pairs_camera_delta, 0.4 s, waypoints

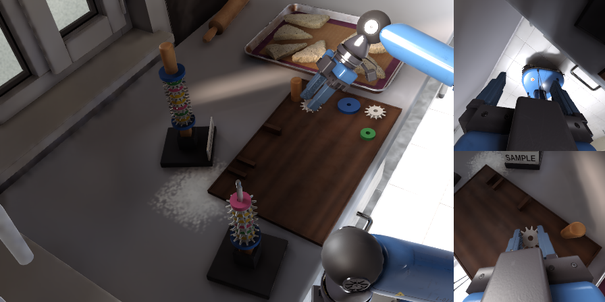R 209 -128 1127, -56 69 45, -28 -67 69, 34. L 180 287 723, 10 69 72, 14 -72 68, 94. Base. Camera 818, -10 -69 -72

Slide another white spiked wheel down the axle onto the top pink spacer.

R: position x=-59 y=+36 z=-132 rotation rx=-0.4 ry=-1.9 rz=-2.1 grip=-33 | L: position x=+0 y=+0 z=+0 | base forward=+0 left=+0 turn_left=+0.0
